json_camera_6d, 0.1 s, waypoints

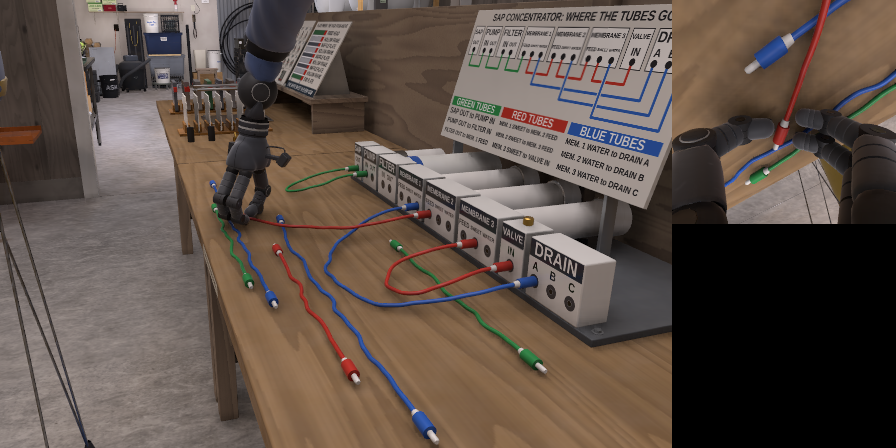R -191 -9 1227, -15 95 29, -40 21 -89, 22, tips 0 -23 158, 15 22 160, -15 21 160. Base. Camera 391, 0 -95 -32
{"arm": {"position": [-0.191, -0.009, 1.227], "rotation": [0.905, 0.248, -0.346, -0.399, 0.212, -0.892], "gripper": 0.022, "thumb": [0.000, -0.023, 0.158], "index": [0.015, 0.022, 0.160], "middle": [-0.015, 0.021, 0.160]}, "base": [0.000, 0.000, 0.000]}

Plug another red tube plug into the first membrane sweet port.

{"arm": {"position": [-0.191, -0.010, 1.227], "rotation": [0.905, 0.249, -0.346, -0.399, 0.211, -0.892], "gripper": 0.017, "thumb": [0.000, -0.020, 0.158], "index": [0.015, 0.017, 0.159], "middle": [-0.015, 0.017, 0.160]}, "base": [0.000, 0.000, 0.000]}
